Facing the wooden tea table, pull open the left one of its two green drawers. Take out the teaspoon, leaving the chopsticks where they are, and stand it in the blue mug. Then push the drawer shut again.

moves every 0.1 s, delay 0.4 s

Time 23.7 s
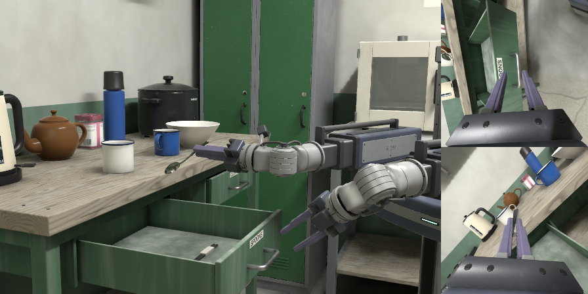C509 R484550567416499555535577554007e555551550 L538590511445563555561575474034e593551490

Re500495500 Le499495500
hold
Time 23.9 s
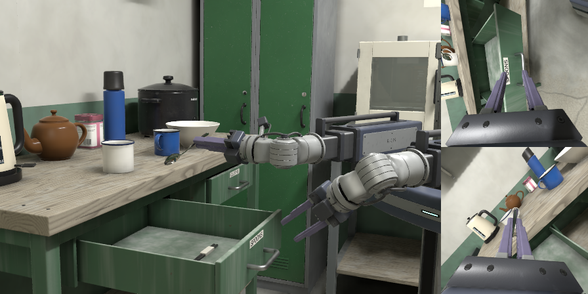C509 R484544567416499555534577554007e555546549 L538584511445563555561575475034e593546490

hold
hold
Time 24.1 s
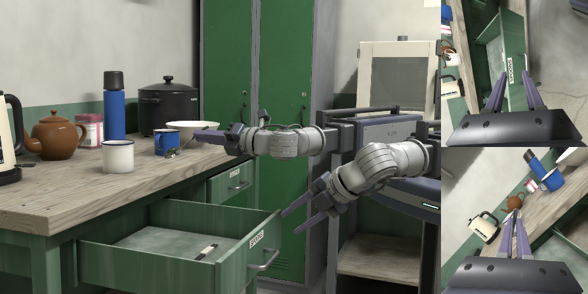C509 R484540567416500555535577554007e555541549 L538580511446564555562574474034e593541491

R499498505502500500500
R498496512504501499500
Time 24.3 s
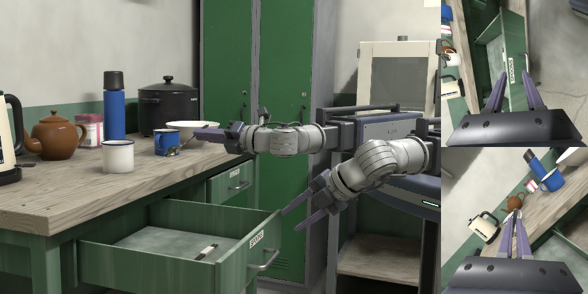C509 R484540567416500555535577554007e555540549 L538580511446564554562574474034e593540491

R496494523508503497500
R494492531511504496500
R491490540515505495500
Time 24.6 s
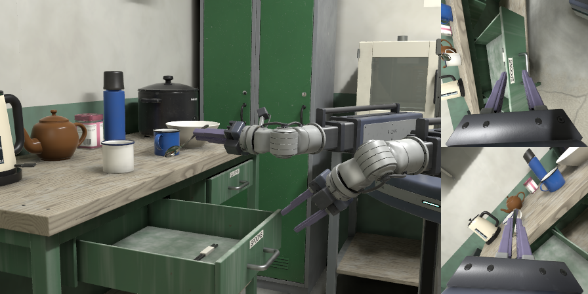C509 R484540567416500555535577554007e555540549 L538580511446564554562574474034e593540491

R490488546517506494500
R489486549518506494500
